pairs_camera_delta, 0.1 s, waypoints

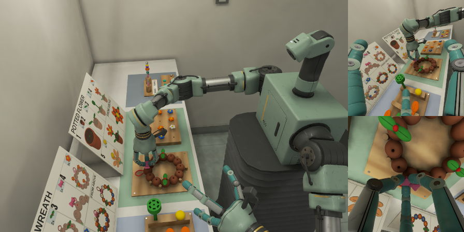R -110 185 1049, 2 77 63, 9 63 -77, 10, tips 0 -11 146, 12 7 146, -12 7 146. L 81 192 675, -59 -45 67, 77 -56 31, 142, tips 0 82 147, 71 -41 147, -71 -41 147. Base. Camera 871, -1 -77 -63

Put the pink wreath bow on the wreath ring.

R: position x=+0 y=+6 z=+5 rotation rx=+0.3 ry=-0.1 rz=+0.2 grip=-10 thumb thumb_x=+0 thumb_y=+6 thumb_z=-2 index index_x=-8 index_y=-5 index_z=-4 middle middle_x=+8 middle_y=-5 middle_z=-4 | L: position x=+0 y=+0 z=+0 rotation rx=-0.1 ry=+0.0 rz=+0.0 | base forward=+1 left=+1 turn_left=+0.0
